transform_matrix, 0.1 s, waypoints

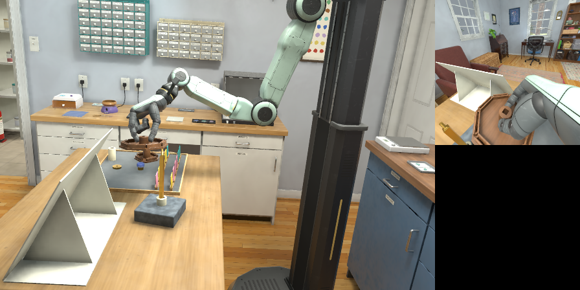R 646 117 223, -1 60 -80, 100 -5 -4, 13, tips 20 34 148, 21 78 150, 8 54 76, -13 51 68. Base. Camera 639 1329 601, -19 -93 -31, -98 18 6
matrix: 0.065 0.998 -0.006 0.646 0.796 -0.048 0.603 0.117 0.602 -0.044 -0.798 0.223; gripper: 0.013; thumb: 0.020 0.034 0.148; index: 0.021 0.078 0.150; middle: 0.008 0.054 0.076; ring: -0.013 0.051 0.068
base: 0.000 0.000 0.000

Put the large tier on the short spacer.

matrix: 0.103 0.994 0.034 0.619 0.822 -0.104 0.559 0.194 0.560 -0.030 -0.828 0.273; gripper: 0.000; thumb: 0.021 0.046 0.145; index: 0.023 0.066 0.147; ring: -0.013 0.052 0.067
base: 0.000 0.000 0.001
